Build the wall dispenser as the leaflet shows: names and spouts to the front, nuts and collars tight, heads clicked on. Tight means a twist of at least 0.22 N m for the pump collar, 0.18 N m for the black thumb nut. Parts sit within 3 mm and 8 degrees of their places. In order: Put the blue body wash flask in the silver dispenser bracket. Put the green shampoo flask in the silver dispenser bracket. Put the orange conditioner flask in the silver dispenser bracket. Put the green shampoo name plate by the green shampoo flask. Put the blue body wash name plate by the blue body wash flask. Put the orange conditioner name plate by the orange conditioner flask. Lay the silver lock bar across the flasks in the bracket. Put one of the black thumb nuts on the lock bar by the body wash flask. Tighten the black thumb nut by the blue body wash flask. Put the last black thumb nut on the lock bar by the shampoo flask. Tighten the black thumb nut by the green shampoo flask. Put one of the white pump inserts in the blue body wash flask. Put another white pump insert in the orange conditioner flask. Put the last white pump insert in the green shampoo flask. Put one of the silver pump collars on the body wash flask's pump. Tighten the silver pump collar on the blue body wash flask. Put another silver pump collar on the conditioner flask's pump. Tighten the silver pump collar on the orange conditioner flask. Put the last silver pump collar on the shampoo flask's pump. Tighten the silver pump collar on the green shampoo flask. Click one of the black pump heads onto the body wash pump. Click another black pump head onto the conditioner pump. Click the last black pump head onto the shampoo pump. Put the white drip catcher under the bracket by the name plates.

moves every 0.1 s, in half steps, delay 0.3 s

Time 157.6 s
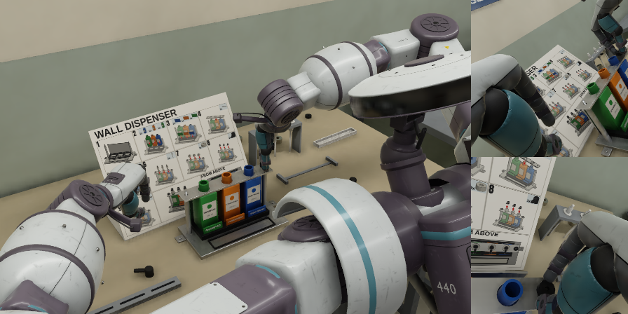C531 R519676541498600498518502598008t521537652i524577655m509555579e617598558 L448664474510587548481549415004t521459653i524424655m508446593e448615315

R498498494500558496500
R499498496e476488488
Re491492493
hold
hold
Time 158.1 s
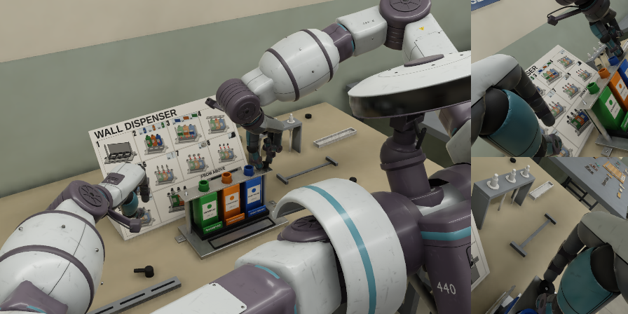C531 R519676541500600500574500567008t521538652i524577655m509555579e599584549 L448664474510587548481549415004t521459653i524424655m508446593e448615315

R499500498500500500500
hold
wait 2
R497500497500498500500t501506499i501489497m500501499
R496500495499494498500t500502500i500496499m500501500
R498500494499492498500t500499500i501500500m500499500
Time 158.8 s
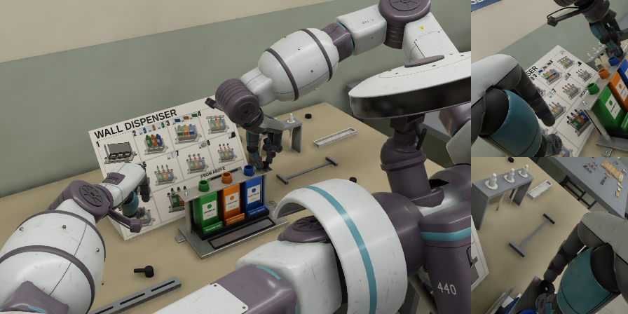C531 R519676541500600500574500567008t521538652i524577655m509555579e599584548 L448664474510587548481549415004t521459653i524424655m508446593e448615315

R499500496500486500500i501500500m500499501
R501500497500452500500t500498500i500500499
R502500499498416501500e564492510
R502500499499400503500t500497500i499500499
R502500499499396503500t500498500
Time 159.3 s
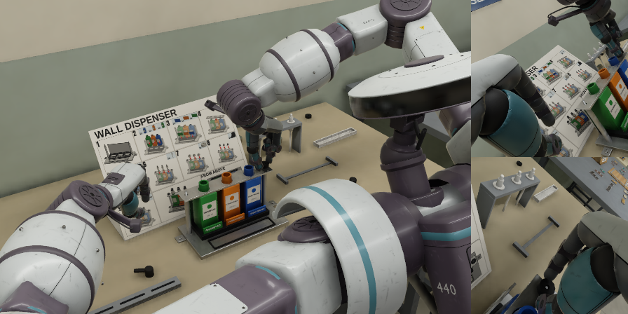C531 R519676540501600500560500580011t521537652i524581656m509555579e602583549 L448664474511587548482550415004t521459653i524424655m508446593e448616315

R502500499499396503500t500499500e622548533
R503500501499396503500t500501500i501500500
R503502503499398503500i501499500
R501500502499400503500e619546508
R501500502499408503500t500501500
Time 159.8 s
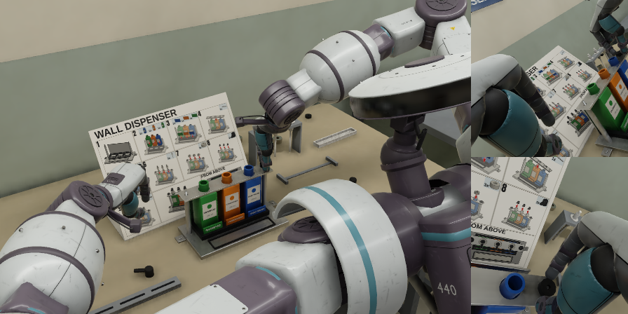C531 R519676540501600500470501595013t521535653i523582655m509555580e628590555 L448664474510587549482550415004t521459653i524424655m508446593e448616315

R501502502496418501500i499501500m500500503e581534499
R499502503496424501500t500499500i499502500m500499507
R497500503497428503500
R499500503496434501500m500500506e529526502
R499500503496436501500t500499501m500501504
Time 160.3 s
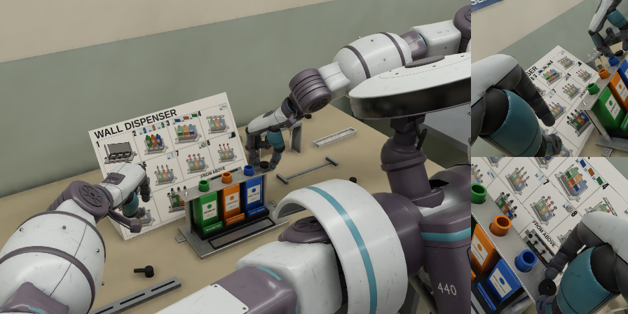C531 R519676540502600501410501543012t521536652i523582655m509554583e651599556 L448664474510587548481550415004t521459653i524424655m508446593e449616315

R497500503496436501500i500499500m500500503e508568516
R497502503496436500500m500500503
R499502503496434500500m500500503
R498498501496428501500
R498500501496424500500m500501502
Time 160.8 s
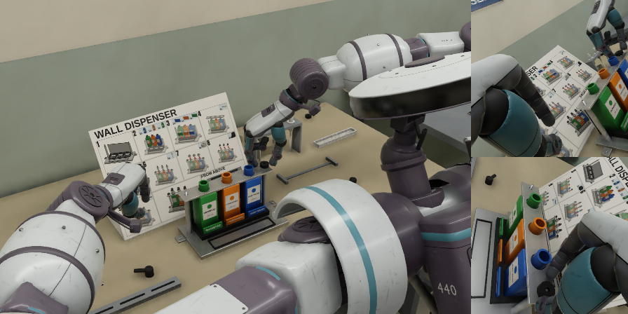C531 R518676541500600501401501484014t521534653i523583655m509554590e654611559 L448664474510587548481549415004t521459653i524424655m508446593e448616315

R496500501497428499500
R496500501497456499500
R497500499497484499500
hold
hold
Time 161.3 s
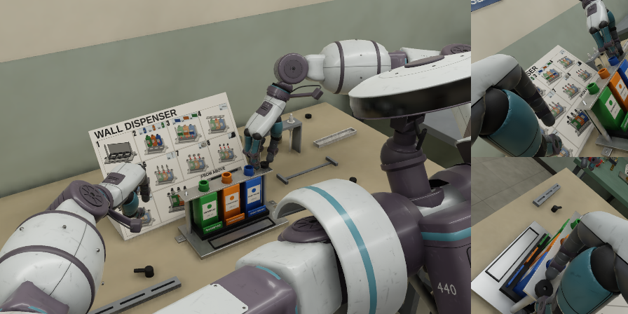C531 R517676541499600500427500432014t521534653i523582655m509555593e644625563 L448664474510587548482549415004t521459653i524424655m508446593e449615315

R500502500499504498500t500503500i500497500e504488499
R501502502501512497500t500506500i500494500
R502500499502538499500t500501500i500494500
R503502497502564499500i501493500e548462486
R506500498503574501500t501506499i501496499
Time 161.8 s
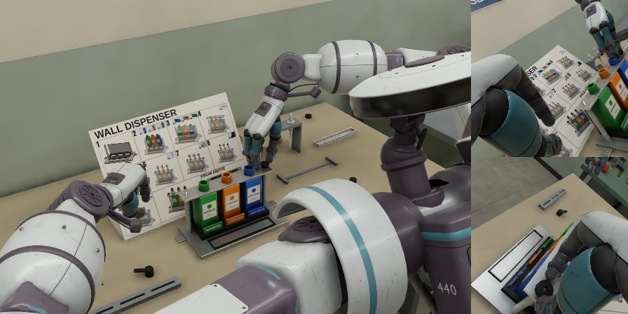C531 R518676541501600500425500434011t521536654i523580655m509555593e645623562 L448664474510587548481549415004t521459653i524424655m508446593e448615315

R506500498503570501500t502511497i501493497m500499497e536444482
R504502499501566502500t503515496i502489496m500499496
R502502499501564504500i502487496e515446484
R502500499503564503500t503512497m500500496e507468491
R501498497503564501500m500500496e497508503
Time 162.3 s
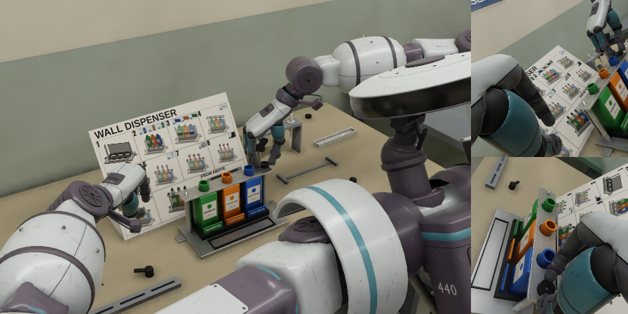C531 R518676541502600500401502489008t520538653i524578655m509554590e654611559 L448664474510587548481550415004t521459653i524424655m508446593e448616315

R502500499503566501500m500500496e488542513
R504500499503572501500m500500496e471532513
R503498497503578501500
R501498497503584501500m500500496
R501498497502592499500e408466505
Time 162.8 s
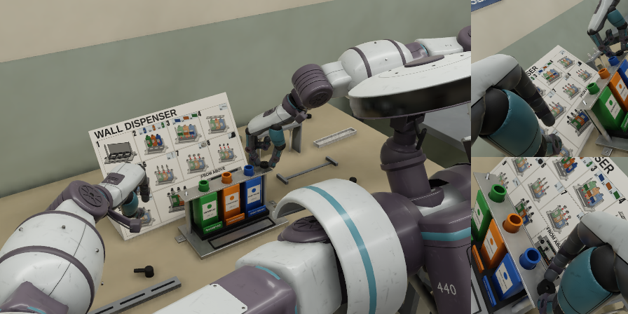C531 R519676541501600499412501548007t521539653i524578655m509554584e652612559 L448664474510587548481549415004t521459653i524424655m508446593e448616315

R502498495504598499500m500501497
R500498496504602499500e375470498
R500500494503604497500e370446485
R498500494502604495500e369406464
R498498494502604495500e379408456
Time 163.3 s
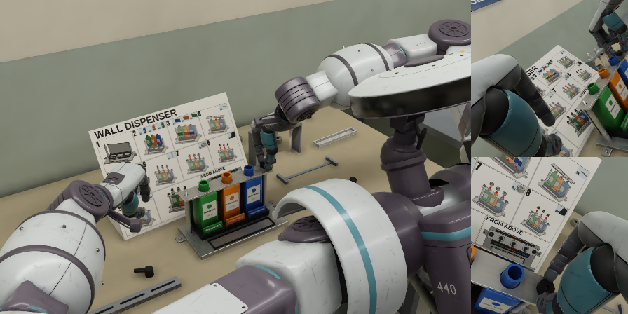C531 R519677540499600499479501598007t521539653i524578655m509555580e629607561 L448664474510587548481549415004t521459653i524424655m508446593e448615315

R498498494502604495500e388416448
R497500497502594495500e404420444
R497498497500558496500e440448461
hold
R501500497499504498500t503509498m500501499
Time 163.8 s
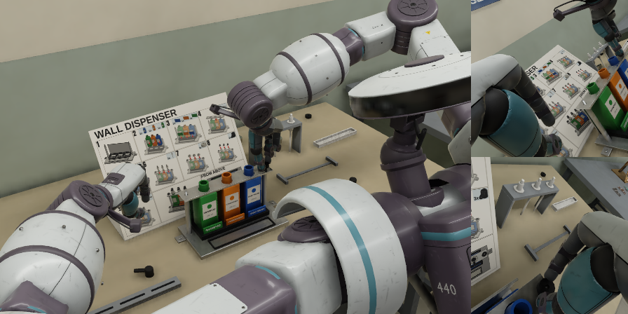C531 R519676540499600500567500574007t521539653i524579655m509555579e601585549 L448664474510587548481549415004t521459653i524424655m508446593e448615315

hold
R499500498t502508498i501488497
Rt501506499i501491498
R499500498500496500500t500502500i500497500
R499500498500494500500t500499500i501500500
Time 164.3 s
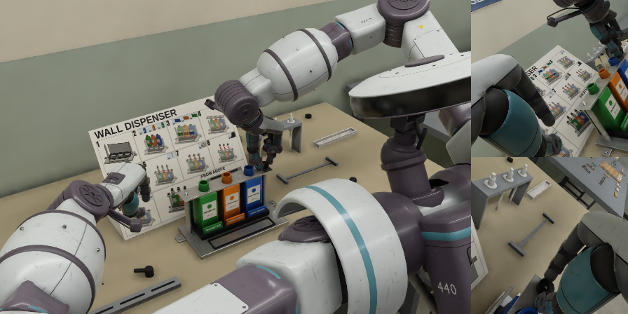C531 R519676540500600500574500567008t522539653i524579655m509556579e598582547 L448664474510587548481549415004t521459653i524424655m508446593e448615315

R499500498500494500500
R499500498500484500500i500500499
R500500500498448501500t500499500i500500499e534492504
R503500501498414501500t500497500i500502499
R504500500500400500500e589494515
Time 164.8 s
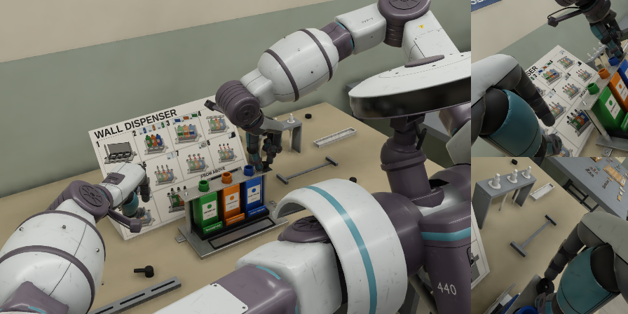C531 R519676540501600500569499572011t522538653i524581656m509556579e599582548 L448664474510587548481549415004t521459653i524424655m508446593e448615315

R504500500498396501500i500501500e608532530
R503500501499396503500m500499501
R502502506499398503500i499500500m500499503
R501500504499398503500m500499504
R501500502497400503500i500499500m500499507e621544508
